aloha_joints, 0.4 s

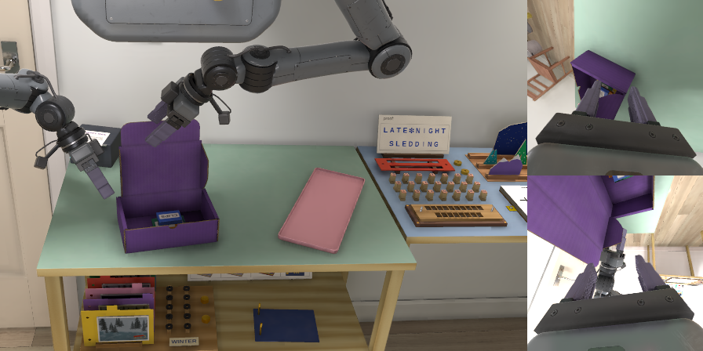R joints 23 45 -97 136 6 -53 8, 179 24 281, 25 61 -75, -97 12 -23, 70. L joints 3 35 -38 91 -72 -24 28, 226 136 100, -27 -48 -83, 92 13 -37, 50. Torso joints 732. Base. Camera -1019 105 870, 83 -23 -50, -22 -97 8
[0.054, 0.614, -0.672, 1.589, -1.256, -0.410, 0.489, 0.53, 0.407, 0.782, -1.695, 2.365, 0.098, -0.925, 0.142, 0.74, 0.732, 0.000, 0.000, 0.000]

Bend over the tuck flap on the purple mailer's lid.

[0.116, 0.574, -0.759, 1.474, -1.204, -0.381, 0.415, 0.53, 0.598, 0.692, -1.579, 2.304, -0.375, -0.845, 0.439, 0.74, 0.732, 0.000, 0.000, 0.000]
